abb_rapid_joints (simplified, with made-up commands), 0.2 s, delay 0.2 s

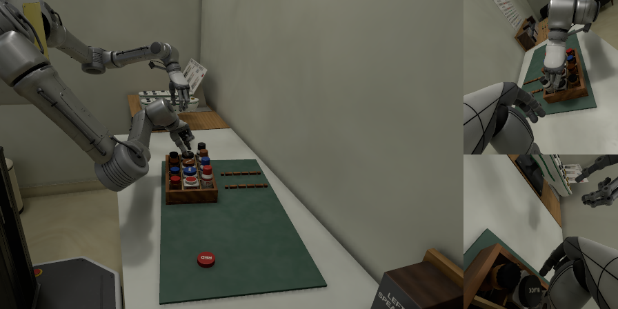R joints 35 17 -67 101 8 -64 8, 565 77 97, 40 -18 -90, 39 92 -1, 34, tips 13 16 134, 16 85 135, 7 47 79, -11 43 70. L joints 24 56 -19 111 84 -75 -34, 573 310 211, 0 0 -100, -34 94 0, 60, tips 12 -13 134, 26 -89 136, 7 -89 135, -11 -44 71. Torso joints 818. Base. Camera 310 -1050 636, 33 84 -43, 94 -34 7
T_ROB_R: MoveAbsJ [34.8,16.9,-66.7,101.5,7.5,-63.8,7.9], v10, fine, tool0;
T_ROB_R: g_MoveTo 33.8;
T_ROB_R: Set_thumb [12.9,16.0,134.0];
T_ROB_R: Set_index [15.9,85.1,135.3];
T_ROB_R: Set_middle [7.0,46.9,79.3];
T_ROB_R: Set_ring [-10.7,43.4,70.3];
T_ROB_L: MoveAbsJ [24.2,55.6,-19.3,110.5,83.7,-75.2,-33.5], v10, fine, tool0;
T_ROB_L: g_MoveTo 59.7;
T_ROB_L: Set_thumb [12.4,-13.0,133.7];
T_ROB_L: Set_index [25.6,-89.1,135.6];
T_ROB_L: Set_middle [6.9,-88.6,135.1];
T_ROB_L: Set_ring [-11.1,-43.9,71.5];
Set_torso [817.6];
Set_base [0.0,0.0,0.0];

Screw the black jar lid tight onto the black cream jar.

T_ROB_R: MoveAbsJ [53.4,31.0,-79.9,102.0,53.0,-36.4,-31.9], v400, fine, tool0;
T_ROB_R: Set_thumb [12.8,16.1,133.5];
T_ROB_R: Set_index [15.9,85.2,135.3];
T_ROB_R: Set_middle [7.0,47.0,79.5];
T_ROB_R: Set_ring [-10.6,43.4,71.5];
T_ROB_L: MoveAbsJ [24.1,55.7,-19.2,110.5,83.8,-75.2,-33.6], v10, fine, tool0;
T_ROB_L: g_MoveTo 59.8;
T_ROB_L: Set_thumb [12.7,-12.9,133.7];
T_ROB_L: Set_index [25.5,-89.4,135.3];
T_ROB_L: Set_middle [6.6,-88.9,134.8];
T_ROB_L: Set_ring [-11.1,-43.9,71.6];
